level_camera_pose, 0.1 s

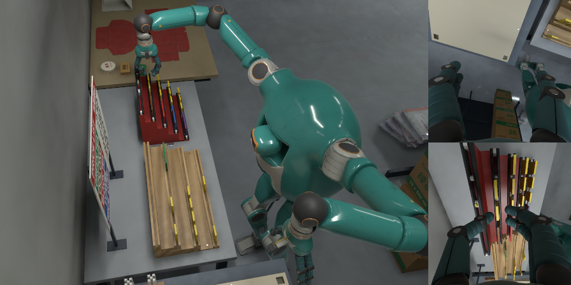R -240 1037 1292, 1 100 1, 98 -1 20, 19, tips 0 -18 145, 12 17 146, -12 18 147. L 229 928 419, 0 100 0, -43 0 91, 126, tips 0 75 145, 12 -74 147, -12 -74 147. Base. Camera 2083, 3 76 65, 100 -4 0
R440759573501600501598499520019t500500500i500500500m500500500 L557732355500600500457500591126t500500500i500500500m500500500 B500500500

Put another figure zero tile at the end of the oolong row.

R445760561501600501598499520019t500501500i500501500
